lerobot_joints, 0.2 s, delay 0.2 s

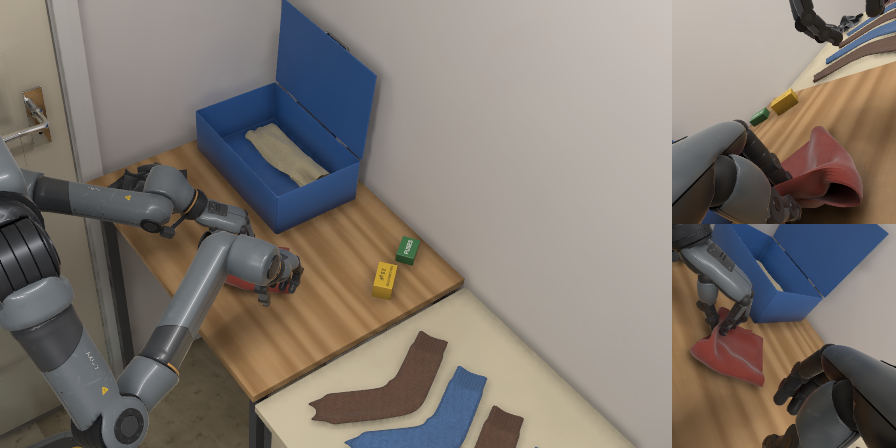R joints 5 30 -24 116 30 -69 1, 520 -157 924, 0 -1 -100, 83 56 0, 30, tips 17 24 124, 26 70 125, 6 71 124, -15 70 121. L joints 7 18 -39 95 7 -39 15, 549 31 843, 20 -13 -97, -83 51 -24, 0, tips 16 -35 125, 24 -50 125, 6 -51 125, -13 -48 121. Torso joints 761. Base. Camera -69 -1134 2242, 42 57 -70, 84 -54 7
{"right_j1.pos": 5.1, "right_j2.pos": 30.1, "right_j3.pos": -23.6, "right_j4.pos": 115.9, "right_j5.pos": 29.9, "right_j6.pos": -68.5, "right_j7.pos": 0.6, "right_grip.pos": 31, "right_thumb_x.pos": 16.8, "right_thumb_y.pos": 23.7, "right_thumb_z.pos": 123.5, "right_index_x.pos": 25.6, "right_index_y.pos": 70.0, "right_index_z.pos": 124.7, "right_middle_x.pos": 5.6, "right_middle_y.pos": 70.5, "right_middle_z.pos": 124.3, "right_ring_x.pos": -14.6, "right_ring_y.pos": 70.0, "right_ring_z.pos": 121.2, "left_j1.pos": 7.0, "left_j2.pos": 18.3, "left_j3.pos": -39.3, "left_j4.pos": 95.5, "left_j5.pos": 7.4, "left_j6.pos": -39.1, "left_j7.pos": 15.0, "left_grip.pos": 0, "left_thumb_x.pos": 15.8, "left_thumb_y.pos": -34.7, "left_thumb_z.pos": 125.0, "left_index_x.pos": 23.8, "left_index_y.pos": -50.4, "left_index_z.pos": 124.9, "left_middle_x.pos": 5.6, "left_middle_y.pos": -50.6, "left_middle_z.pos": 125.3, "left_ring_x.pos": -12.6, "left_ring_y.pos": -47.9, "left_ring_z.pos": 121.4, "t1.pos": 761.1, "forward.pos": 0.0, "left.pos": 0.0, "turn_left.pos": 0.0}

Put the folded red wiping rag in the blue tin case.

{"right_j1.pos": 5.1, "right_j2.pos": 30.1, "right_j3.pos": -23.6, "right_j4.pos": 115.9, "right_j5.pos": 29.9, "right_j6.pos": -68.5, "right_j7.pos": 0.6, "right_grip.pos": 31, "right_thumb_x.pos": 16.9, "right_thumb_y.pos": 23.3, "right_thumb_z.pos": 123.6, "right_index_x.pos": 25.4, "right_index_y.pos": 70.6, "right_index_z.pos": 124.5, "right_middle_x.pos": 5.6, "right_middle_y.pos": 71.0, "right_middle_z.pos": 124.3, "right_ring_x.pos": -15.2, "right_ring_y.pos": 70.7, "right_ring_z.pos": 121.2, "left_j1.pos": 3.8, "left_j2.pos": 16.9, "left_j3.pos": -37.5, "left_j4.pos": 97.4, "left_j5.pos": 3.0, "left_j6.pos": -33.6, "left_j7.pos": 15.9, "left_grip.pos": 0, "left_thumb_x.pos": 21.2, "left_thumb_y.pos": -69.8, "left_thumb_z.pos": 110.0, "left_index_x.pos": 21.9, "left_index_y.pos": -32.1, "left_index_z.pos": 117.0, "left_middle_x.pos": 5.6, "left_middle_y.pos": -41.3, "left_middle_z.pos": 120.7, "left_ring_x.pos": -13.0, "left_ring_y.pos": -47.4, "left_ring_z.pos": 121.2, "t1.pos": 761.2, "forward.pos": -0.2, "left.pos": 0.0, "turn_left.pos": 0.0}
